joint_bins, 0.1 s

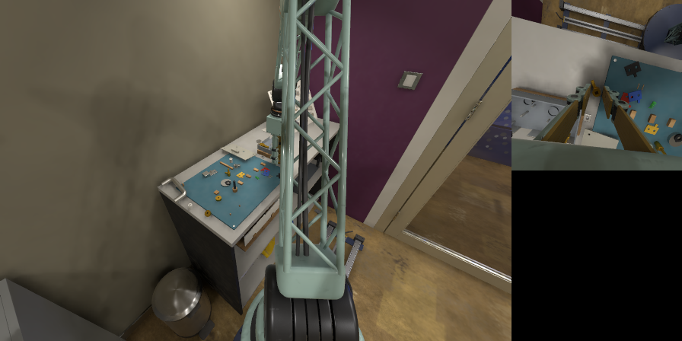R joints 55 33 111 0 36 120, 433 -580 33, 0 0 -100, -8 100 0, 32. Torso joints 46. Head -53 39. Camera 31 141 618, 46 -62 -63, -80 -60 0

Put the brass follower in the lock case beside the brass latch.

128 128 128 128 128 128 47 128 128 128
